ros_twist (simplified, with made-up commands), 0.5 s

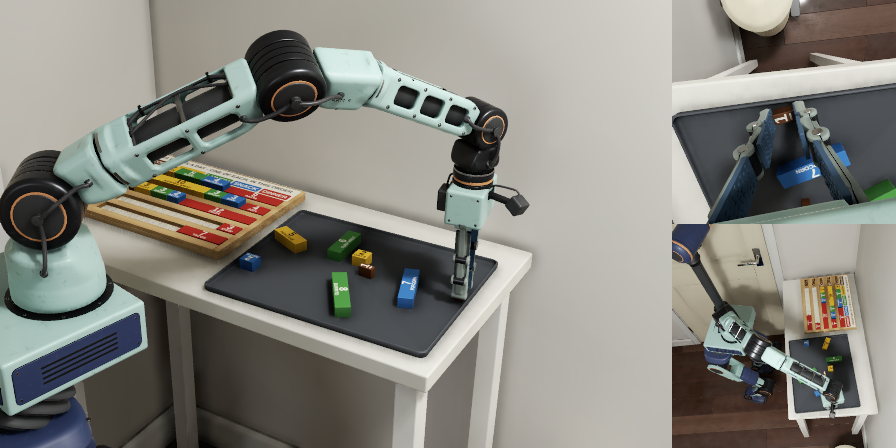R 590 -298 38, -1 1 -100, -93 -37 0, 25. Base. Camera -548 -1069 845, 65 60 -46, 69 -73 1

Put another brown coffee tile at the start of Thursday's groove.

twist: {linear: {x: -0.014, y: 0.052, z: 0.072}, angular: {x: 0.00, y: 0.00, z: 0.00}}
gripper: {position: 0.014}
cmd_vel: {linear: {x: 0.000, y: 0.000}, angular: {z: 0.000}}
